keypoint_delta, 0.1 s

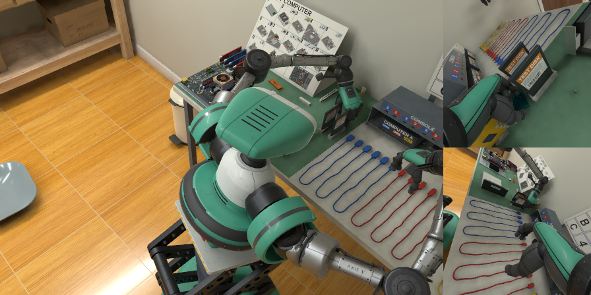R 521 933 725, 0 100 1, -19 0 98, 70, tips 15 4 124, 23 89 125, 7 89 125, -10 41 67, -21 39 60. L 463 1096 1143, 0 100 -1, -36 1 93, 20, tips 15 -22 125, 15 -71 126, 6 -43 75, -10 -41 66, -21 -39 59. Base. Camera 1964, -1 74 67, 100 1 0

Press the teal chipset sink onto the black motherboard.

R500500500501500496499500504t500499500i500501500m500501500r500500499l500500500 L500500500506500485494500515t500494499i500507499m500500498r500500499l500500500
